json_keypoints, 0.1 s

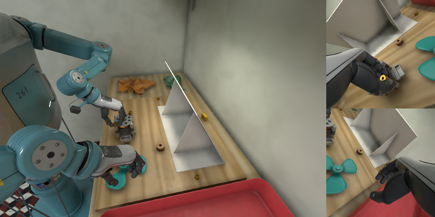R 429 -308 166, 0 0 -100, 92 39 0, 32, tips 15 23 124, 24 70 125, 6 70 126. L 390 -32 112, 0 0 -100, -99 -16 0, 11, tips 15 -30 125, 24 -56 126, 6 -57 126. Base. Camera 482 -544 547, 16 79 -60, 98 -20 1
{"right": {"points": [428.5, -307.9, 286.1, 405.2, -318.0, 166.0, 452.8, -297.9, 166.2], "thumb": [15.1, 23.4, 124.5], "index": [23.9, 69.9, 125.2], "middle": [6.2, 70.1, 125.5]}, "left": {"points": [390.4, -31.9, 232.5, 374.8, -34.5, 112.5, 405.9, -29.5, 112.5], "thumb": [15.4, -29.9, 124.5], "index": [23.9, -55.9, 125.8], "middle": [6.4, -56.8, 125.6]}, "base": [0.0, 0.0, 0.000]}

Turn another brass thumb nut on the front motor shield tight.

{"right": {"points": [428.5, -307.7, 286.2, 405.2, -317.9, 166.1, 452.8, -297.7, 166.3], "thumb": [14.7, 23.7, 124.2], "index": [23.7, 69.7, 125.1], "middle": [6.1, 70.0, 125.6]}, "left": {"points": [390.4, -31.9, 232.5, 380.5, -30.1, 112.5, 400.2, -33.9, 112.5], "thumb": [16.3, -40.9, 121.8], "index": [22.9, -52.5, 124.0], "middle": [6.4, -51.1, 123.4]}, "base": [0.0, -0.1, 0.000]}
